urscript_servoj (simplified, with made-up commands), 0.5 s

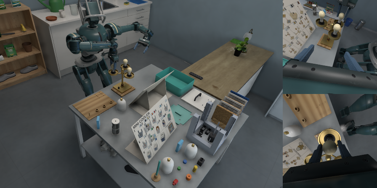R joints 116 28 -106 108 112 -82 -2, 397 -76 264, -2 -1 -100, -97 23 1, 49. L joints 67 87 -59 111 -41 68 -62, 394 263 309, 14 -81 -57, -99 -17 0, 99. Torso joints 367. Base. Camera 1527 -1063 1193, -48 61 -63, 74 67 8
right: servoj([2.0299, 0.4873, -1.8430, 1.8836, 1.9583, -1.4230, -0.0308])
right: rq_move(141)
left: servoj([1.1714, 1.5099, -1.0378, 1.9444, -0.7178, 1.1791, -1.0852])
left: rq_move(25)
set_torso([0.367])
set_base([0.000, 0.000, 0.0000])

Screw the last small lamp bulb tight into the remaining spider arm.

right: servoj([1.9269, 0.4997, -1.7241, 1.8761, 1.8900, -1.5185, -1.1427])
left: servoj([1.1718, 1.5097, -1.0374, 1.9437, -0.7175, 1.1800, -1.0849])
set_base([0.000, 0.000, 0.0002])
